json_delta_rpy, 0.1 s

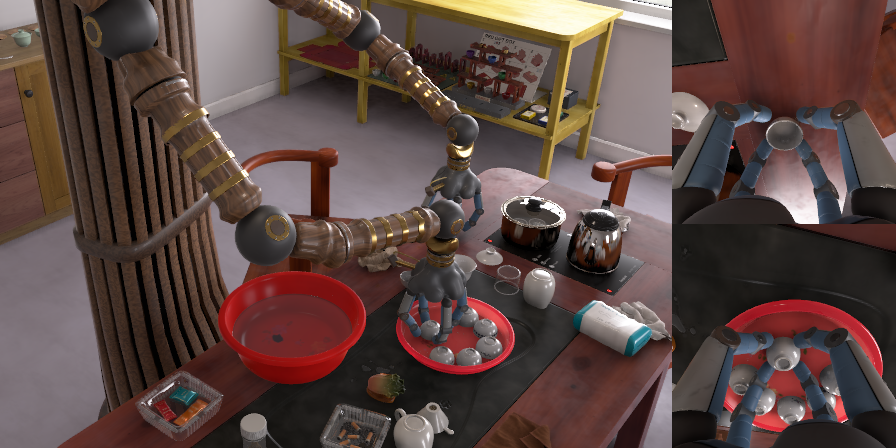R 629 27 19, -1 -3 -100, 77 64 -3, 48, tips 0 -35 179, 33 0 179, 0 33 179, -34 0 179. L 542 466 27, 0 0 -100, -93 -38 0, 55, tips 0 38 179, 38 0 179, 0 -36 179, -37 0 179. Base. Camera 966 -1289 1108, -34 78 -52, 91 41 2

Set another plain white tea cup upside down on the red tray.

{"right": {"position": {"x": -0.1, "y": 0.4, "z": 1.8}, "rotation": {"roll": -3.1, "pitch": 0.3, "yaw": -0.2}, "grip": 0.26}, "left": {"grip": 0.23, "thumb": {"thumb_x": 0.0, "thumb_y": -1.0, "thumb_z": 0.0}, "middle": {"middle_x": 0.0, "middle_y": 1.3, "middle_z": 0.0}, "ring": {"ring_x": 1.1, "ring_y": 0.0, "ring_z": 0.0}}}
